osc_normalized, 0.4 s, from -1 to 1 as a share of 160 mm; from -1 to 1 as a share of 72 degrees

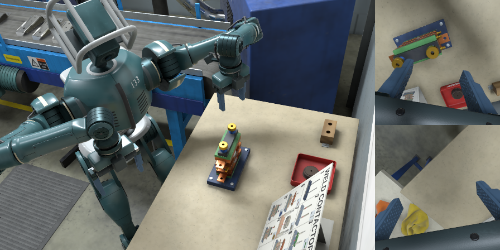R 386 -158 276, 0 0 -100, 0 100 0, 110. L 347 276 268, 1 0 -100, 5 100 0, 70. Base. Camera 1063 -327 1076, -62 37 -69, 59 80 -11

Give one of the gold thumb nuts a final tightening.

[0.000, 0.000, 0.000, 0.000, 0.000, 0.000, -1.00, -0.197, 0.326, 0.163, -0.004, 0.000, 0.200, -0.27, 0.000, 0.000, 0.000]
